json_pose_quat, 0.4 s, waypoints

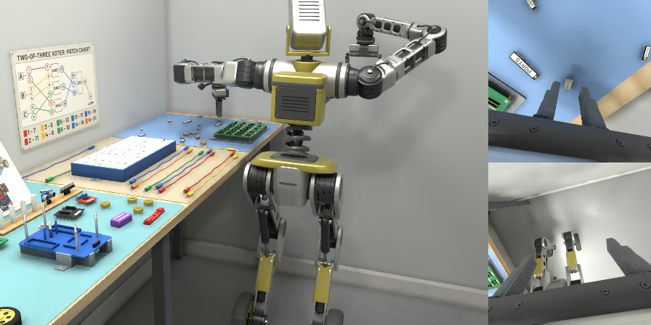R 354 -171 266, 0 -1 -100, 0 -100 1, 110. L 416 467 40, 2 -2 -100, 87 49 0, 31. Base. Camera -1748 -331 536, 91 28 -30, 30 -95 2
{"right": {"position": [0.354, -0.171, 0.266], "rotation": [0.004, 1.000, 0.000, 0.000], "gripper": 0.110}, "left": {"position": [0.416, 0.467, 0.040], "rotation": [0.011, 0.504, 0.864, -0.004], "gripper": 0.031}, "base": [0.000, 0.000, 0.000]}

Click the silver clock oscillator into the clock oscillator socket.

{"left": {"position": [0.416, 0.465, 0.033], "rotation": [0.001, 0.506, 0.863, 0.002], "gripper": 0.023}}
